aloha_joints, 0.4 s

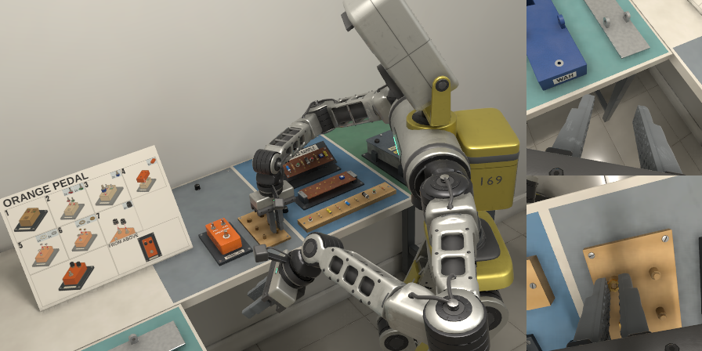R joints 62 37 -73 104 -112 94 -57, 421 -138 30, 0 0 -100, 86 51 0, 10. L joints 82 84 -90 137 -136 55 60, 438 277 162, 73 -10 -68, -14 -99 0, 39. Torso joints 432. Base. Camera 255 1098 982, 12 -84 -53, -99 -6 -14
[1.440, 1.472, -1.574, 2.399, -2.372, 0.964, 1.044, 0.36, 1.084, 0.645, -1.278, 1.819, -1.951, 1.648, -0.999, 0.10, 0.432, 0.000, 0.000, 0.000]

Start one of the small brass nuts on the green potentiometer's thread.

[1.439, 1.471, -1.574, 2.398, -2.372, 0.964, 1.044, 0.36, 1.167, 0.617, -1.263, 1.739, -1.887, 1.683, -1.223, 0.07, 0.431, 0.000, 0.000, 0.000]
